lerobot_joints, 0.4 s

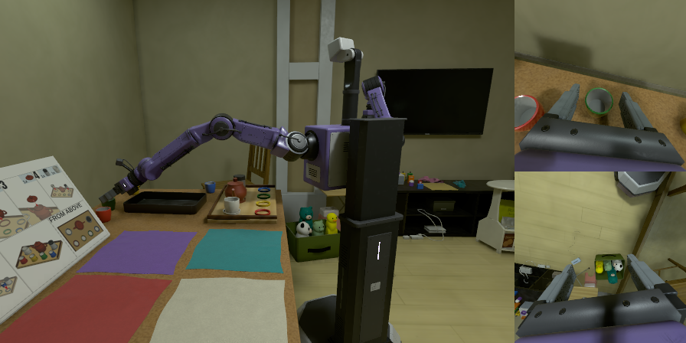R joints 151 0 -45 79 50 -96 -15, 474 -491 259, 0 0 -100, 0 100 0, 94. L joints 149 63 -48 57 -141 -4 -44, 310 955 60, 28 80 -53, 94 -33 0, 73. Torso joints 676. Base. Camera -950 782 410, 91 -34 -22, -35 -94 -1
{"right_j1.pos": 151.3, "right_j2.pos": -0.4, "right_j3.pos": -44.6, "right_j4.pos": 79.1, "right_j5.pos": 49.5, "right_j6.pos": -96.4, "right_j7.pos": -15.1, "right_grip.pos": 100, "left_j1.pos": 148.5, "left_j2.pos": 63.3, "left_j3.pos": -48.1, "left_j4.pos": 57.3, "left_j5.pos": -141.0, "left_j6.pos": -4.2, "left_j7.pos": -43.7, "left_grip.pos": 77, "t1.pos": 676.2, "forward.pos": 0.0, "left.pos": 0.0, "turn_left.pos": 0.0}

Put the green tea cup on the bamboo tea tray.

{"right_j1.pos": 151.3, "right_j2.pos": -0.3, "right_j3.pos": -44.7, "right_j4.pos": 79.2, "right_j5.pos": 49.5, "right_j6.pos": -96.3, "right_j7.pos": -15.2, "right_grip.pos": 100, "left_j1.pos": 135.3, "left_j2.pos": 66.2, "left_j3.pos": -40.0, "left_j4.pos": 48.7, "left_j5.pos": -139.1, "left_j6.pos": -0.6, "left_j7.pos": -43.6, "left_grip.pos": 77, "t1.pos": 676.2, "forward.pos": -0.1, "left.pos": 0.0, "turn_left.pos": 0.0}
